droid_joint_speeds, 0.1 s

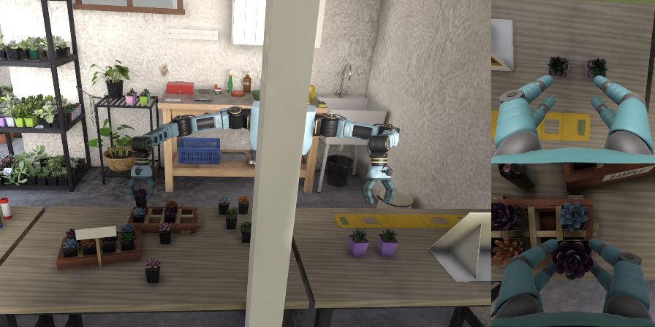R joints 68 69 -63 61 -92 75 -114, 548 -551 115, 30 7 -95, 23 -97 0, 42, tips 19 -29 131, 19 29 131, -19 29 131, -19 -29 131. L joints 91 76 -81 100 -102 82 -51, 533 417 212, 36 9 -93, 26 -97 1, 57, tips 19 37 131, 19 -37 131, -19 -37 131, -19 37 131. Torso joints 670. Base. Camera 1893 62 886, -91 -12 -39, -15 99 5

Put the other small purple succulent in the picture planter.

[-0.22, -0.03, -0.03, -0.06, 0.06, -0.25, -0.06, 0.76, 0.000, 0.000, 0.000, 0.000, 0.000, 0.000, 0.000, 0.000, 0.000, 0.000, 0.000, 0.000, 0.00, 0.00, 0.00, 0.01, 0.00, 0.00, 0.00, 0.48, 0.000, 0.000, 0.000, 0.000, 0.000, 0.000, 0.000, 0.000, 0.000, 0.000, 0.000, 0.000, 0.000, 0.000, 0.000, 0.00]
